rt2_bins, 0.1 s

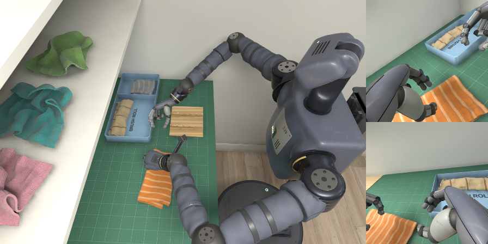R 572 -191 893, 6 76 -64, 100 -8 0, 33, tips 15 23 124, 24 71 125, 7 71 125, -10 40 66, -21 39 59. L 563 -16 868, 0 -30 -95, -95 31 -10, 34, tips 15 -22 124, 24 -71 125, 6 -72 125, -10 -41 66, -21 -39 59. Base. Camera 425 547 1840, 3 -63 -78, -100 -5 0

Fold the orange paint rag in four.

0 128 128 128 128 128 128 167 128 128 128 128 128 128 128 128 128 128 128 128 128 128 128 131 121 126 129 128 129 175 128 131 129 128 127 129 128 126 129 128 129 129 128 128 128 128 128 128
